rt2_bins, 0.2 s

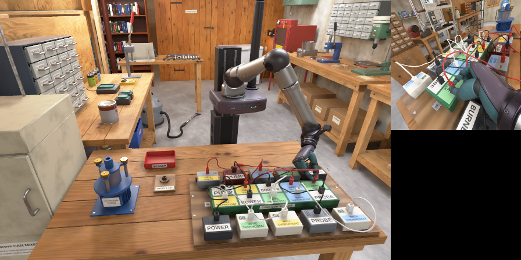R 632 156 79, 75 10 -66, 19 -98 7, 0, tips 19 37 123, 17 57 125, 7 45 63, -10 43 56, -22 41 51. Base. Camera 1284 -421 670, -88 14 -45, 16 99 -1

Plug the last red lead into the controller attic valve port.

0 128 128 128 127 128 141 254 128 128 128 128 128 128 128 128 128 128 128 128 128 128 128 128 128 128
